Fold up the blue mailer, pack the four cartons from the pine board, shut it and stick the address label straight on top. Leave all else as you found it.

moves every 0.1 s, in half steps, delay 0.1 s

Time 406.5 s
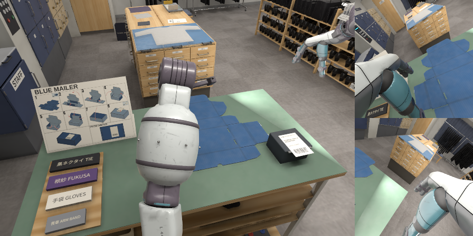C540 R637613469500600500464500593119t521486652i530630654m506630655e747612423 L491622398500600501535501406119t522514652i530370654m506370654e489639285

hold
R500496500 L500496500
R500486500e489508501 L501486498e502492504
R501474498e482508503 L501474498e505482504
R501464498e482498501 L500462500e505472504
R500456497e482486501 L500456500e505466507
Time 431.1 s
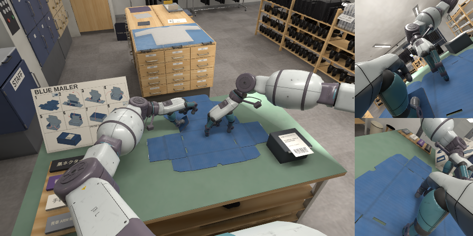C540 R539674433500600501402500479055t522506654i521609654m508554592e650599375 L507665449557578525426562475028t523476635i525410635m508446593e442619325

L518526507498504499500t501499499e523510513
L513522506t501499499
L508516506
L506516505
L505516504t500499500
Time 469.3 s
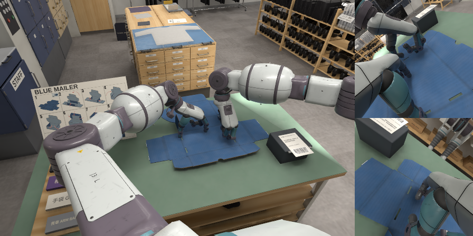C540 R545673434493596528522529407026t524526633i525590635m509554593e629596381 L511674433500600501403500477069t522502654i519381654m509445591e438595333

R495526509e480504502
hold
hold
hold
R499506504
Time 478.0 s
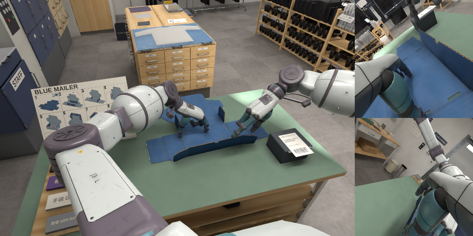C540 R558647403462592496423466447068t522498653i521618655m509555593e684603355 L511674433500600501402500478069t521503653i521381654m509445591e438596333

R505530519481532513500e524524468
R502530523483532515500e521524468
R503534525484532513500
R503534525483530512500
R499536520487524510500
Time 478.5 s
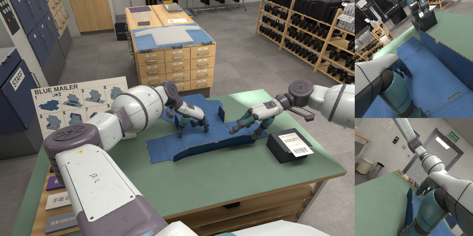C540 R559653408450586494417450477068t522498653i521618655m509555593e690609347 L511674433500600501402500478069t521503653i521381654m509445591e438596333

R496538517491516508500
R494538513496508505500
R494536513499504502500
R491526524
R490516535t500501500i500499500e479504516
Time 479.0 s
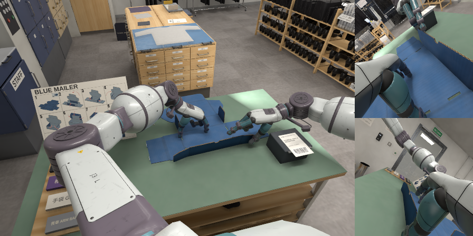C540 R559661411444583495418444492068t522498653i521618655m509555593e689615343 L511674433500600501402500478069t521502653i521381654m509445591e438596333

R498508547499496504500t500502500i500498500e471508523
R506504553500490510500t500509501i501491501m500499497e462518521
R504502555499488514500t500518501i501482502m500499496e454524525
R494496552497488513500t499521500i501479501
R477494541498488506500t499523499i501479499m500500496
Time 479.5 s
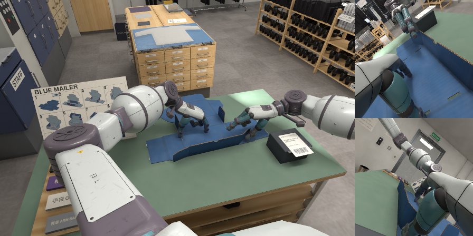C540 R559662421439579491422438488056t524506654i522609656m509554591e681619348 L511674433500600501402500478069t521503653i521381654m509445591e438596333

R462492528500488503500t499514499i501488499m500500496
R453494513500488500500t498490499i499512499m500500504
R451498504498488499500i499515499m500500506
R452502492500488497500t498484499i499512499
R454506481500488500500t499495499i499501497e472500516
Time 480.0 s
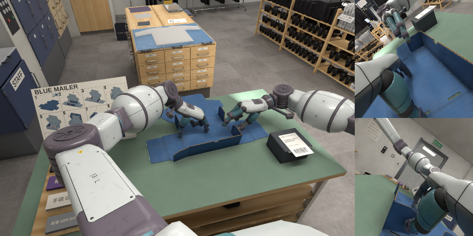C540 R549660426438576483426436480047t522511653i522603655m509554592e666622357 L511674433500600501402500478070t521503653i521381654m509445591e438596333

R460508470500488500500t500506500i500496500m500501500
R466508462500488500500t501511500i501494500m500500497
R474508459500490500500m500500496
R481506459500490500500t501507500i500496500m500500496
R490504477t501505500i500497500m500500496
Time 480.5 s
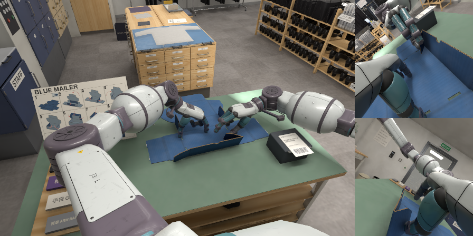C540 R541661417440577478428436472041t521516653i522599654m509554590e663622358 L511674433500600501402500478070t521503653i521381654m509445591e438596333

R497504495497498500500i500497500m500500496
Rt500504499i500497499m500500496
R499504507t500504499i500497499m500500496 L494534498
R506500531500506500500t500504499i500497499m500500496e498492506 L491514498504500501500
R516498554500510500500t501504500i500497500m500500497e499488507 L490490497510498503500
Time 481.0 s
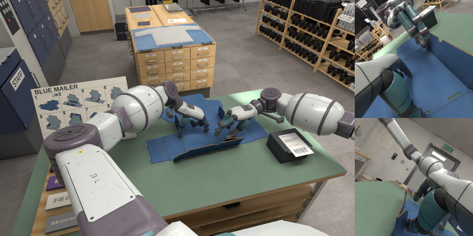C540 R540661414440577476429436471032t521522652i522594653m509555584e664623358 L511674433500600501402500478069t521503653i521381654m509445591e438596333

R532494559500514500500t501503500i500497500e507486503 L494472488513496503500
R541488551500514497500t501503500i501497500e516484500 L507460472514496501500t500501499i500500501m500500502
R541468548504510485500t501503500i501497500m500500501e517458514 L516470454516496503500i500499500
R528458548507504472500t501504499i501497499 L520492444515496504500
R512464561509500464500t500504499i500497499 L516520449513498503500
